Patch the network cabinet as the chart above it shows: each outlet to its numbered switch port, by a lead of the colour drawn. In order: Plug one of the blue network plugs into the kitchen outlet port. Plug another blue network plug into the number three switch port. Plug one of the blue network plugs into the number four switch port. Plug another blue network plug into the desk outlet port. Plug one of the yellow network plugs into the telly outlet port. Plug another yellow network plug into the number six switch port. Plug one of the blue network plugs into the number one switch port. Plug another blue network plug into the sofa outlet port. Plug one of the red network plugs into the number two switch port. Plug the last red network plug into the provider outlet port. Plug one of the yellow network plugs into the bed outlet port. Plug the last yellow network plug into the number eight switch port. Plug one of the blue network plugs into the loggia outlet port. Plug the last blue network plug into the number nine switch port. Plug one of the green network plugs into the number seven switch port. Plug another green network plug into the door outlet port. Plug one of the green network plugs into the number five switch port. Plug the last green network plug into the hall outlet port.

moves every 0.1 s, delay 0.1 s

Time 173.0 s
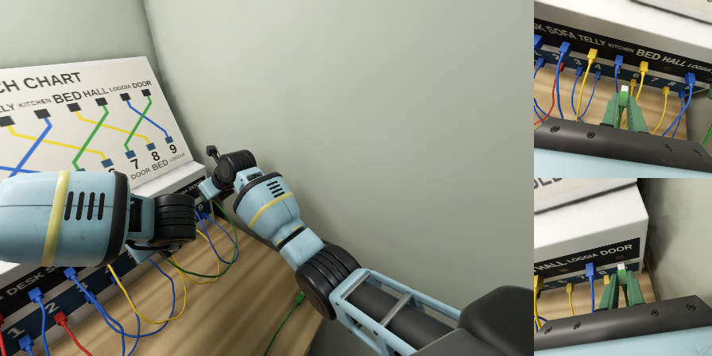C534 R454610385446574540560500580015e529594306 L435603335446574540560500580015e411528270 E478534

R496501503
R492502505500500499500
R491501506 L499500500
R492501506
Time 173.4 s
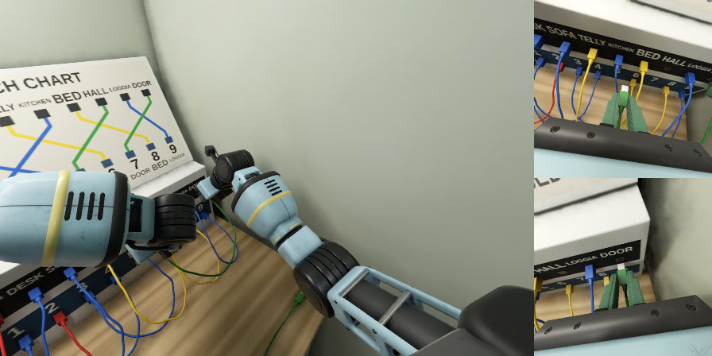C534 R452611386447575540560500580015e528592307 L435603335446574540560500580015e411528270 E478534

R493500506
R493500505
R494500504500500500500
hold
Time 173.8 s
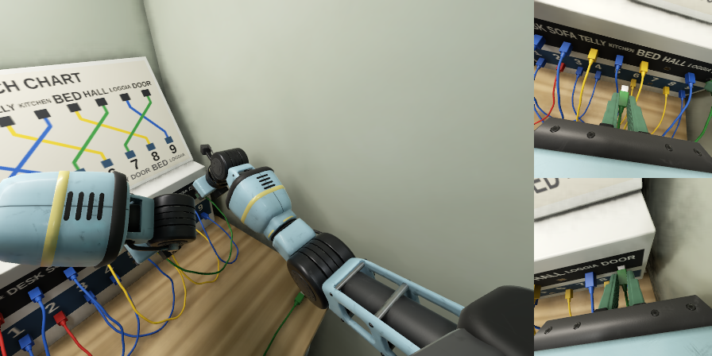C534 R449611389447575540560500580015e525587308 L434603335446574540560500580015e410528270 E478534

hold
R494501505
R491501507
R490501507
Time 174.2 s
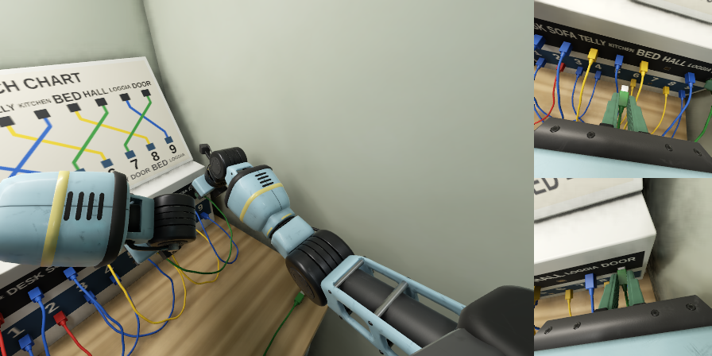C534 R448611389448576539560500580015e524586309 L434603335446574540560500580015e410528270 E478534

R492501506
hold
hold
R497501502
